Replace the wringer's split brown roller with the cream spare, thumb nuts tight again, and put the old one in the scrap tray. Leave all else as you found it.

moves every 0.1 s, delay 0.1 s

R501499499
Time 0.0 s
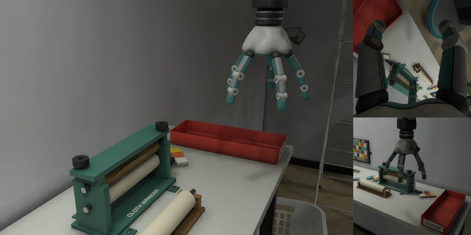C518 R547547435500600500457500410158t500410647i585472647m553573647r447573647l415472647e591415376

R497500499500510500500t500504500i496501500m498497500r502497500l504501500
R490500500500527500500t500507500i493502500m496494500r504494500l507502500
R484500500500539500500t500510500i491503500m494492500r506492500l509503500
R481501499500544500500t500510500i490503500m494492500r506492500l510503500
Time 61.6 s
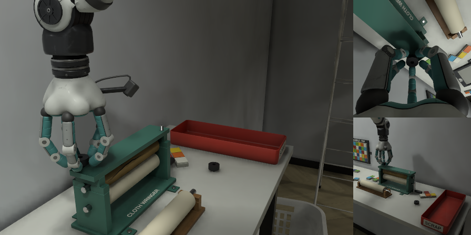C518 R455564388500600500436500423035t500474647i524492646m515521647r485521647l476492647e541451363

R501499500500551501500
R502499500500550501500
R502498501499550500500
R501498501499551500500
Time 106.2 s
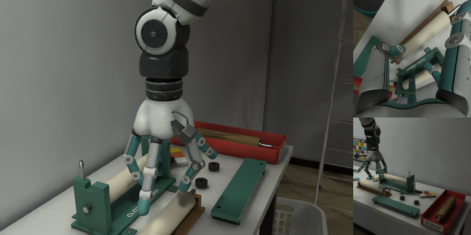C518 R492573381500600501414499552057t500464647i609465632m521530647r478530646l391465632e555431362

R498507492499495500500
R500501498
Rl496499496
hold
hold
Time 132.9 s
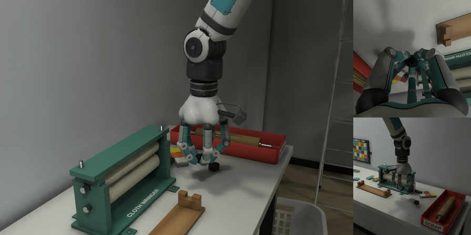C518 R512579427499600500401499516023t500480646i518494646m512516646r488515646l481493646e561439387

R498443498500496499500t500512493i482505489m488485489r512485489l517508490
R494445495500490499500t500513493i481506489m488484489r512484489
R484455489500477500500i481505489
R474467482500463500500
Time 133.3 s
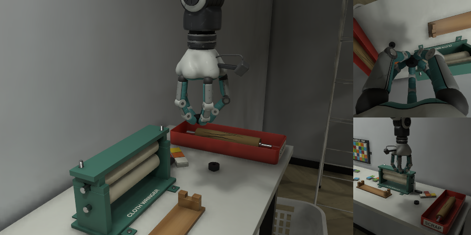C518 R510555426500600500400500504023t500480645i518495645m512515646r488515646l481493645e570426379

R468480478500454500500
R466490476500450500500
R466494476499449500500
R466494476499449500500
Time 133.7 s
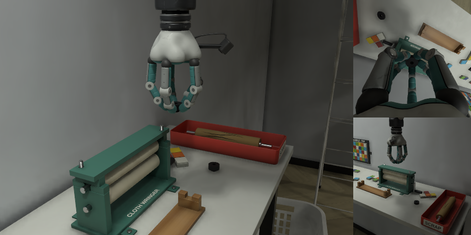C518 R495548416500600500421500438023t500480645i518494645m512515646r488515646l481493645e567425373

R466494476500449500500
R466494476500449501500
R466494476500449501500
R466494476500448501500
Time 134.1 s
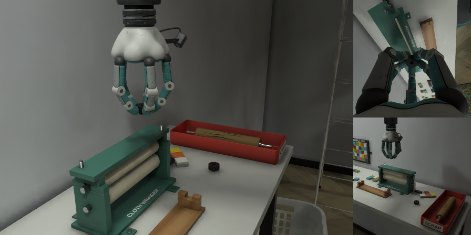C518 R480545405500600500487500401023t500480645i518494645m512515646r488515646l481493645e560429369

R466494476500448500500
R466495477500449500500
R467501478500451501500
R470509479499454501500
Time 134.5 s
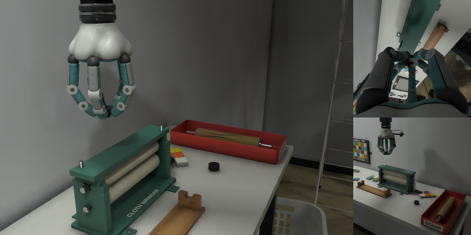C518 R464544394500600500561500421023t500480645i518494645m512515646r488515646l481493645e552435365

R478523484499465500500
R487534491500478501500i481504489m487485489l517509490
R495532496500490501500
R500522499500497501500
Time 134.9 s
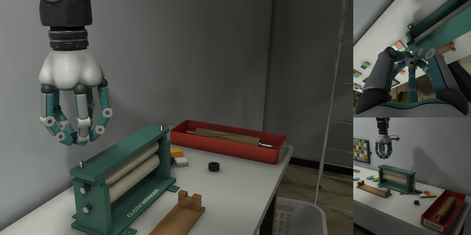C518 R455555388501600500590499457023t500480645i518494645m512516646r488515646l481493645e544446363

R501511500t500510495i484503491m489487491r511486490l514508492
R502503501t500508496i487502493m491490493r509489493l511507494
hold
hold
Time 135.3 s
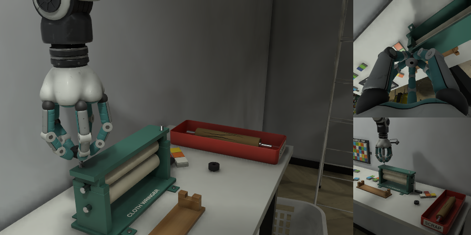C518 R455560388500600500590500457024t500480646i518494646m512516646r489516646l481493646e542449363

Rr509488492
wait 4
R502501501
R502504501
R502505501
R501505501
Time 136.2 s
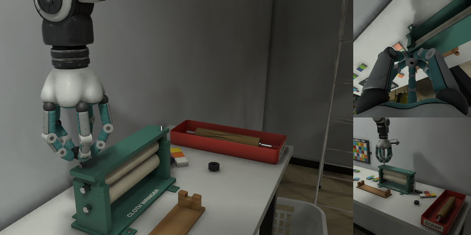C518 R455561388500600500590500457024t500480646i518494646m512516646r489516646l481494646e542449363

R501505501
R502505500
R502502500
hold
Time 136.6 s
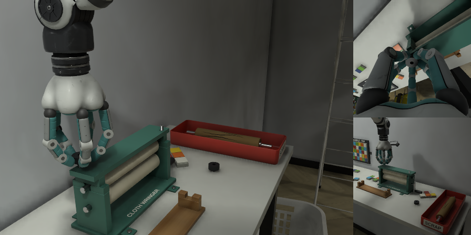C518 R455564388500600500590500457024t500480646i518494646m512516646r489516646l481494646e541451364

Ri487503493m490490493r508488492l512506494
hold
R501499501500502500500
R501499501500514500500
R502499501500527500500
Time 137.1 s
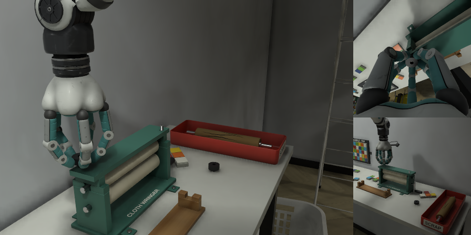C518 R455564388500600500590500456024t500480646i518494646m512516646r488516646l480493646e541451364

R502499501500539500500
R501499501500547500500
R501499500500550500500t500510495i485504492m490489492r510486491l513507492
R501499501500551500500t500511495i483504491m488487491r511484490l515507491
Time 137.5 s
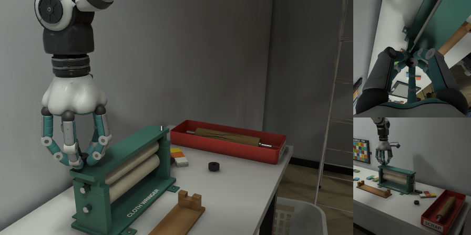C518 R455564388500600500554500416024t500480646i518494646m512516646r488516646l480493646e541451364

R501499501500551500500t500513494i481505489m487485489r512482488l518508490
R501499501500551500500
R501499501500551500500t500512493r512482487
R501499501500550500500m487484488l517508490
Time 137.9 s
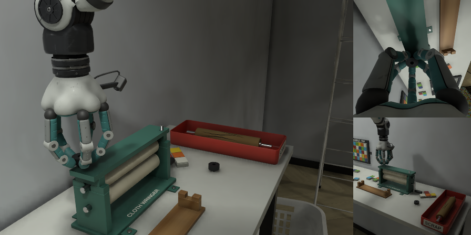C518 R455564388500600500479500402023t500481646i518495646m512516646r489516646l481494646e541451364

R501499501500550500500
R501499501500551500500
R501499501500551500500
R502499501500551500500
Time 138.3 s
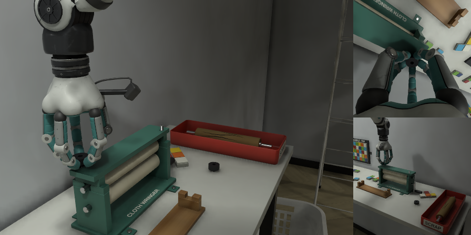C518 R455564388500600500417500444023t500481645i518494646m512516646r489516646l481494646e541451364

R502499501500551500500
R502499501500551500500
R502499501500550500500
R502499502500550500500
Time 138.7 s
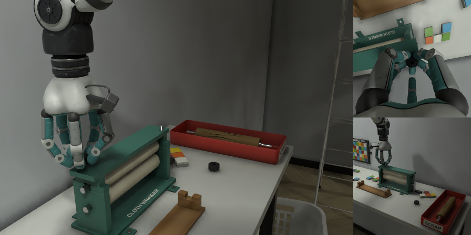C518 R455564388500600500402500518023t500480645i518494646m512516646r489516646l481494646e541451364

R502499502500551500500
R502499501500551500500
R502499501500551500500m486485489r511482488
R502499501500551500500
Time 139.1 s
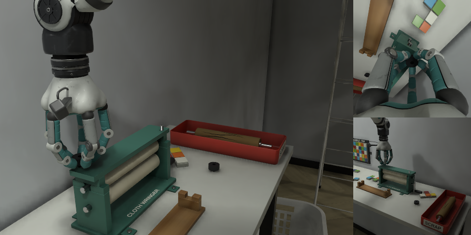C518 R455564388500600500442500582023t500480645i518494646m512516646r489516646l481494646e541451364

R502499501500551500500
R502499501500551500500
R502499501500550500500
R502499501500550500500
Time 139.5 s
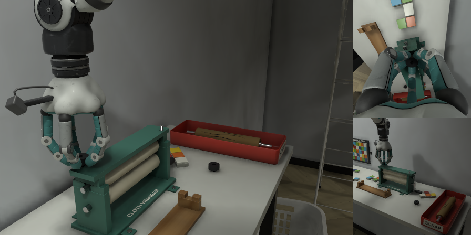C518 R455564388500600500516500599023t500480645i518494646m512516646r489516646l481494646e541451364

R502499501500551500500
R502499501500551500500
R502499501500551500500
R502499500500551500500
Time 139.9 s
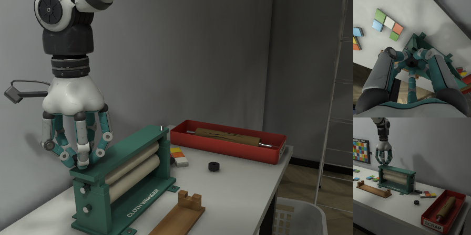C518 R455564388500600500580500560023t500480646i518494646m512516646r489515646l481493646e541451364

R502499500500550500500
R502499500500540500500
R501499500500520500500
hold
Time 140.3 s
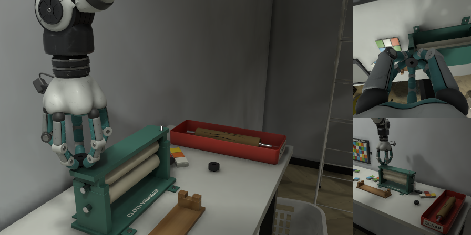C518 R455564388500600500600500493023t500480646i518494646m512516646r489515646l481493646e541451364

hold
R501499501500500500500
hold
Rt500507497i489503495m492492495r507490494l510505495
R502498500t500501500i499500500m499499500r501499500l501500500
R502498500500499500500t500499500i501500500m501500500r499500500l499500500
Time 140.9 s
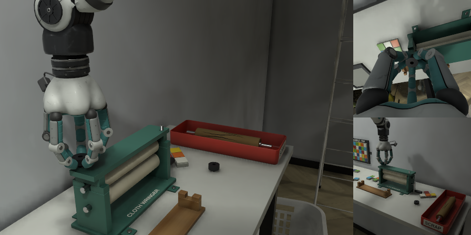C518 R455564388500600500599500489024t500480646i518494646m512516646r488516646l481493646e540451364

R501498500
R501498500500493500500t500499499i500500499m500500499r500500499l500500499
R502498501500481500500i500499499m500501499r500501499l499500499
R502498501500468500500t500497499i502498499m501502499r499502499l497500499
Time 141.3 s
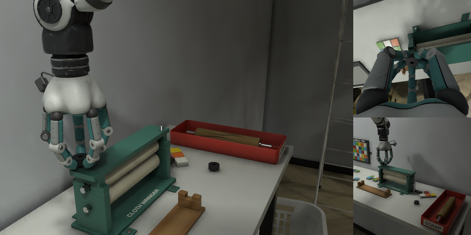C518 R455564388500600500600500498027t500478646i520494646m513517647r487517646l479492646e541451364

R502498500500457501500t500498500
R501498500500452501500i502499500l498500500
R501499501500450500500m501501500r499501500
R501499501500449500500t500499501i502500501m501502501r499502501
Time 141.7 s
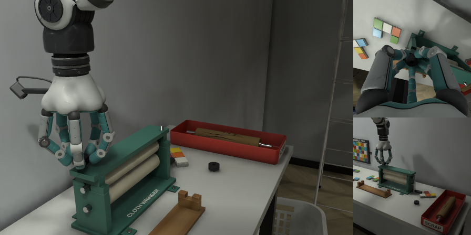C518 R455563388500600500581500559031t500476645i522493645m514519646r486519646l477492645e541451363

R501499500500449500500i502500501l499500501
R502499500500450500500t500499501
R502499500500450500500t500499500i502499500
R501499501500450500500t500499500
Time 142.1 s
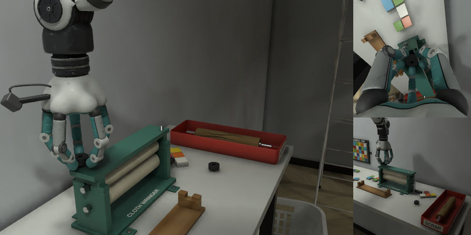C518 R455564388500600500517500599034t500475646i523493646m515521647r485520646l475492646e541451363

R501499501500449500500
R502499501500449500500
R502498500500450500500
R501498500500450500500
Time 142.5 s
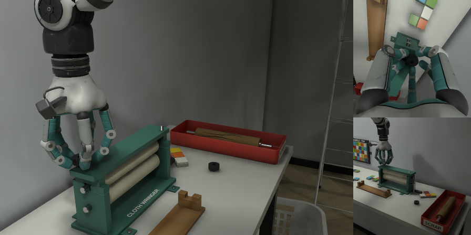C518 R455564388500600500443500582035t500474646i525492646m515521647r485520646l475492647e541451363

R501499500500449500500
R501499501500449500500
R501499501500450500500
R502499500500450500500
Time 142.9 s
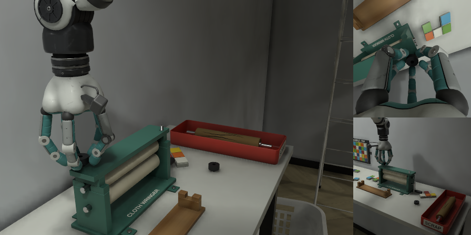C518 R455564388500600500402500519035t500474646i525492646m515521647r485520646l475492647e541451363

R502499500500449500500
R501499500500449500500
R501499501500450500500
R502499501500450500500
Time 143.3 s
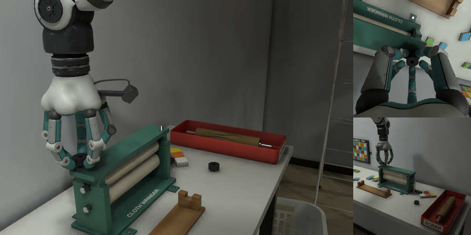C518 R455564388500600500416500445035t500474646i525492646m515521647r485520646l475492647e541451363

R502499500500450500500
R501498500500449500500
R501498500500449500500
R502499501500450500500
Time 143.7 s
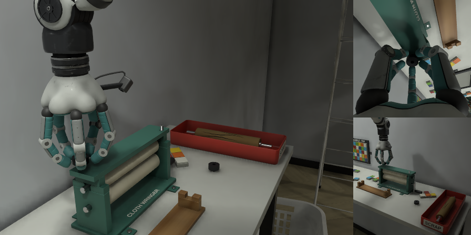C518 R455563388500600500478500402035t500474646i525492646m515521647r485520646l475492647e541451364

R502499501500450500500
R502499500500449500500
R501499500500449500500
R501499500500450501500
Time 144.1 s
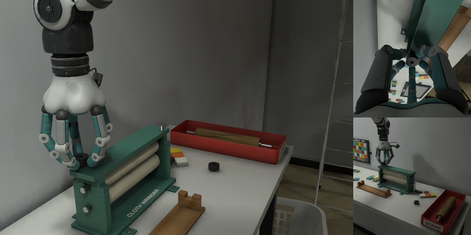C518 R455564388500600500552500415035t500474646i525492646m515521647r485520646l475492647e541451364

R502499500500452501500
R502499501500468500500
R501499501500487500500
hold
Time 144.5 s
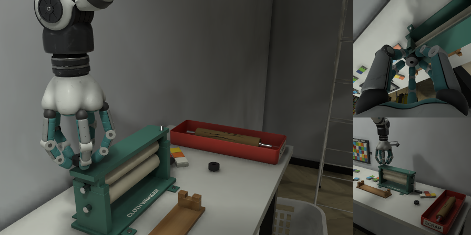C518 R455564388500600500590500457035t500474646i525492646m515521647r485520646l475492647e541451363

hold
R502498500500501500500m499499500r500499500l501500500
Rt500504500i497501500m497496500r502497500l504501500
R501499500500501500500r503496500l505501500
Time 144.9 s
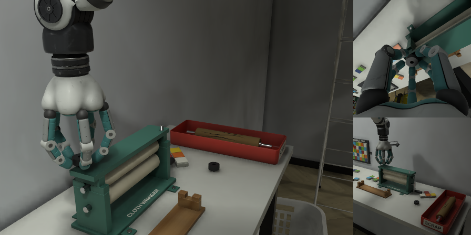C518 R455564388500600500590500457035t500474646i525492646m514520647r485520646l476492647e541451363

R501499501500503500500t500504500i496501500m497496500l505502500
R501499501500514500500t500504500i496501500m498497500r502497500l504501500
R502499501500527500500i496501501r500500499l503501500
R502499501500539500500t500501500i500501500m498498499r501498499l502500499
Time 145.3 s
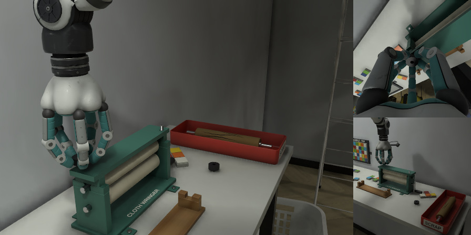C518 R455564388500600500583500444026t500479647i521493646m512517647r487518647l480494647e541451363

R501499501500547500500t500505497i493503496m493492495r506491495l510503495
R501499500500550501500t500511494i486505491m489486490r511485491l518505490
R501499500500551501500t500514492i481506488m486482486r513482488l522505487
R501499501500551500500t500513493m486483487
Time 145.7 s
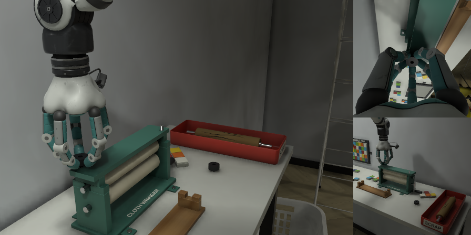C518 R455564388500600500526500403023t500481646i519493646m512515646r489516646l481495646e541451363

R501498501500551500500
R502498501500550500500i483507490m486484488
R502498501500550500500r511484489l521504488
R502498501500551500500
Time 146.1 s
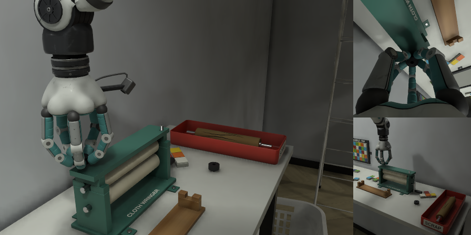C518 R455564388500600500452500412022t500481646i519493645m512515646r489516646l481495646e541451363

R502498501500551500500
R501498501500551500500
R501498501500551500500
R502498501500550500500
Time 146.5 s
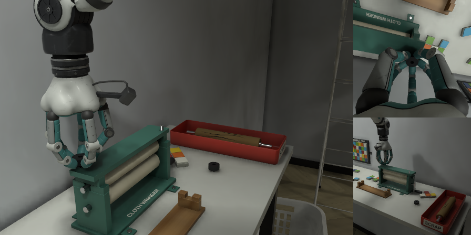C518 R455564388500600500404500472022t500481646i519493645m512515646r489516646l481495646e541451363

R502498501500550500500m485485488l521503488
R502498501500551500500
R502498501500551500500
R502498501500550500500
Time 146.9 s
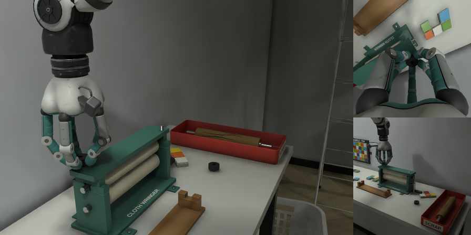C518 R455564388500600500411500546022t500481646i519493645m512515646r489516646l481495646e541451363

R502498501500550500500
R502498501500551500500
R502498501500551500500
R502498501500551501500
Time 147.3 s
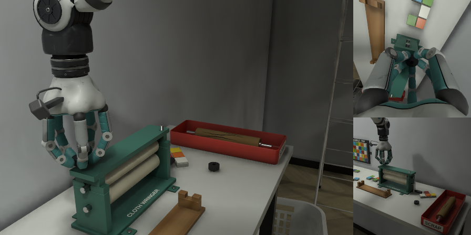C518 R455564388500600500468500595022t500481646i519493645m512515646r488516646l481495646e541451363

R502498501500551501500
R502498501500550500500i483507489r512485490l521503488
R502498501500550500500
R502498500500551500500
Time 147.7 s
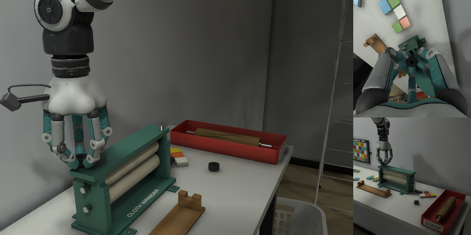C518 R455564388500600500543500590022t500481646i519493645m511515646r488516646l481494646e541451364

R501499500500551500500
R501499501500551500500
R502498501500550500500
R501499501500550500500
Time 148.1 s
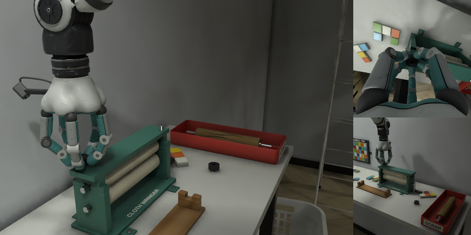C518 R455564388500600500594500534022t500481646i519493645m511515646r488516646l481494646e541451364

R501499501500540500500
R502498501500520500500
Rm485485488r513486489l521502488
hold
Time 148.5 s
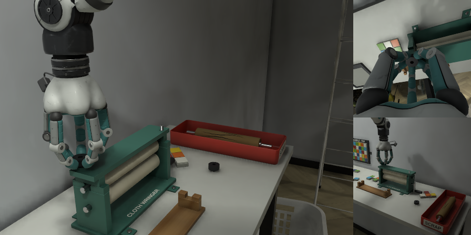C518 R455564388500600499599500489022t500481646i519493645m511515646r488516646l481494646e540451364

hold
Rt500507496i490504495m492492494r508492495l512502494
Rt500501500i499500500m499499500r501499500l501500500
Rt500499500i501500500m500501500r500501500l499500500
R501498500501497501500m500501500
R501499500500486501500t500499499i501500499m500501499r500500499l500500499
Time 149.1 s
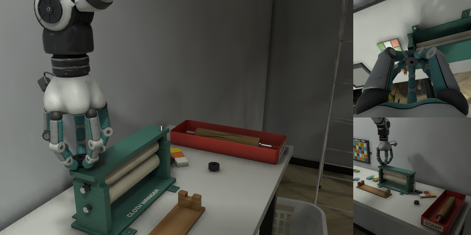C518 R455564388500600500599500489026t500479646i520493646m512516647r487517647l479494647e541451364

R501499500500473500500m501501499r500501499l500500499
R501499501500461500500t500497499i503499499m502502499r499503499l497499499
R502499500500453500500t500497500i502499500
R502499500500450500500m502502500r499502500l498499500
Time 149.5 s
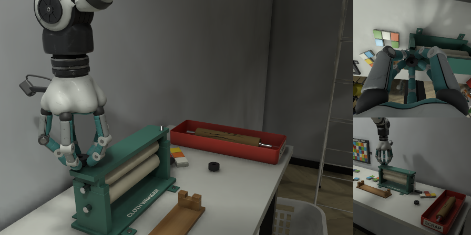C518 R455564388500600500594500535030t500477645i522493645m513518646r486519646l478493646e541451364

R501499500500449500500i500500501
R501499501500450500500i501500501m501502501l499499501
R502499501500450500500t500499501i501500501r499501501
R502498500500449500500
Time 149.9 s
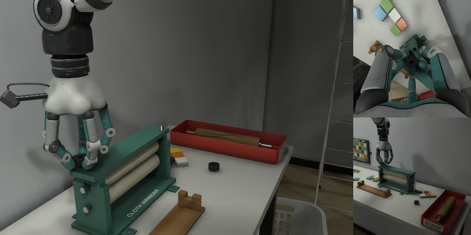C518 R455564388500600500543500590034t500475646i523492646m514520646r486520646l476492646e540451364

R501498500500449500500i501500501m501501500
R501499500499450500500
R502499501499450500500
R502499501500449500500
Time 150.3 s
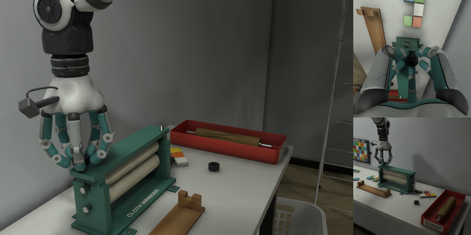C518 R455564388500600500468500595036t500474647i524492647m515521647r485521647l476492647e541451363

R501499500500449500500
R501499500500450500500
R501499500500450500500
R502499500500449500500
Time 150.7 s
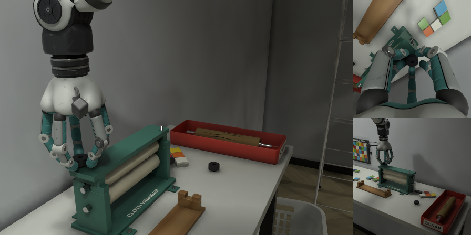C518 R455564388500600500411500545036t500474647i524492647m515521647r485521647l476492647e540451363

R502499501500449500500
R501498501500450500500
R501498501499450500500
R502499500499450500500
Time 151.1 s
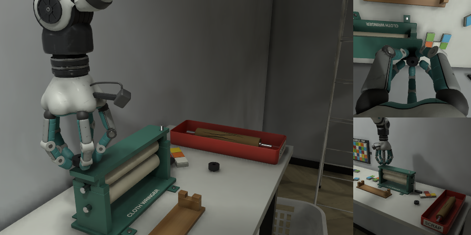C518 R455564388500600500405500470036t500474647i524492647m515521647r485521647l476492647e541451363

R502499500500450501500
R501499500500449501500
R501499500500449500500
R501499501500449500500
